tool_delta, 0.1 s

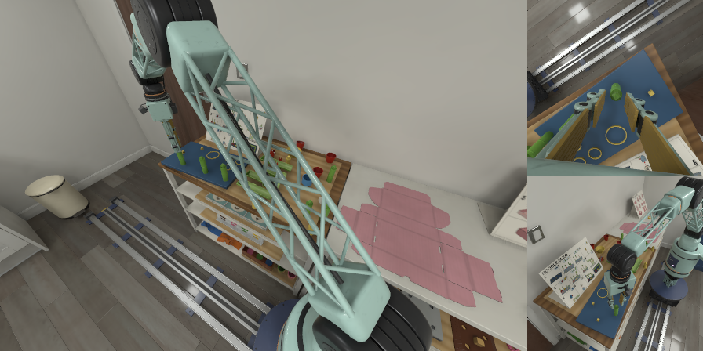R -452 510 776, 1 100 0, -34 0 94, 44. Base. Head -20 43. Camera 666, 0 68 73, 100 0 0

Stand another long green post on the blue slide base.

R469483470500501505506 B500500500
